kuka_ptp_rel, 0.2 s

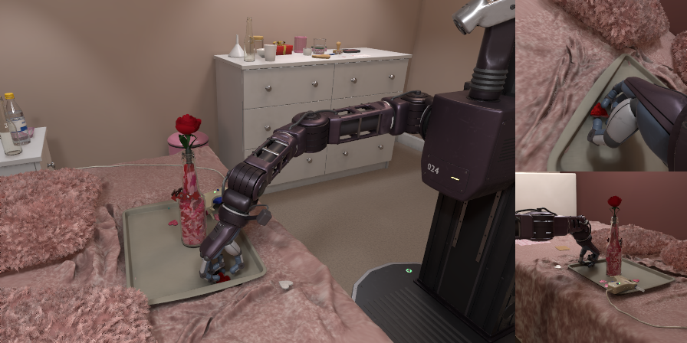R joints 86 12 -96 48 79 -57 45, 669 -31 8, -17 15 -97, 98 -2 -18, 13, tips 14 22 90, 14 56 92, 5 37 55, -9 39 97, -18 34 44. Torso joints 342. Camera 861 525 514, -39 -82 -42, -91 42 1

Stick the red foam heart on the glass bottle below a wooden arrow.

PTP_REL {A1 -0.05, A2 -0.10, A3 0.16, A4 -0.33, A5 0.26, A6 -0.03, A7 -0.63}
GRIP(12.5)
SET_ring({ring_x 0.1, ring_y 0.5, ring_z 1.0})
